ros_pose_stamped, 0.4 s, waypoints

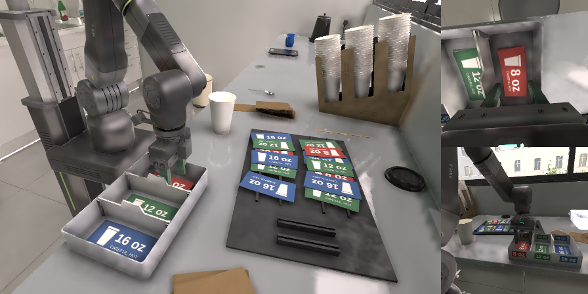R 396 -196 36, 2 0 -100, 6 100 0, 59. Base. Camera 630 -626 448, -22 80 -55, 96 29 4
pose: {position: {x: 0.3956, y: -0.1959, z: 0.0357}, orientation: {x: 0.031, y: 0.999, z: 0.001, w: 0.008}}
gripper: {position: 0.0585}
base: {forward: 0.0000, left: 0.0000, turn_left: 0.000}

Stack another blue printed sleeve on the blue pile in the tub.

pose: {position: {x: 0.4145, y: -0.1819, z: 0.1030}, orientation: {x: 0.031, y: 0.999, z: 0.001, w: 0.008}}
gripper: {position: 0.0615}
base: {forward: 0.0008, left: 0.0007, turn_left: 0.000}
